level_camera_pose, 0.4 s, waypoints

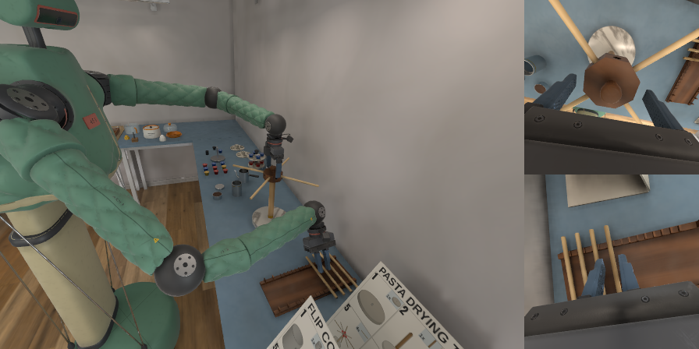R 250 709 596, 21 85 -49, -92 1 -39, 23. L 64 487 954, 0 100 0, 33 0 -94, 106. Base. Camera 789, 1 48 88, 100 -3 0
R562677399521585451408501461023 L516622488500600500533500406106 B500500500

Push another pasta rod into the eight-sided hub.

R564686398520585451408500461023 L516623489500600499571499430106
